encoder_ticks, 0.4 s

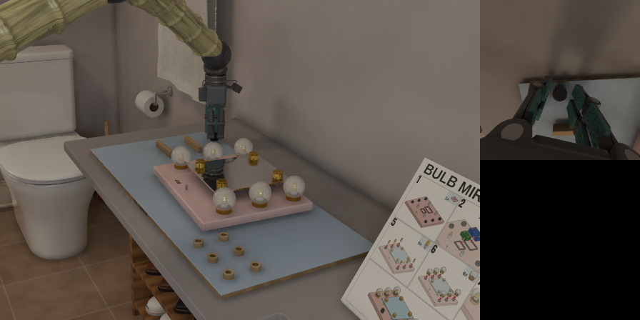R joints 115 -8 14 60 -11 -56 49, 949 -15 44, 0 0 -100, -50 -86 1, 40. Torso joints 568. Camera -125 -1363 652, 61 70 -38, 76 -65 4
3353,1959,2202,2726,1920,1413,2609,40,568

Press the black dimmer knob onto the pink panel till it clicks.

3345,1958,2200,2725,1920,1420,2609,40,568
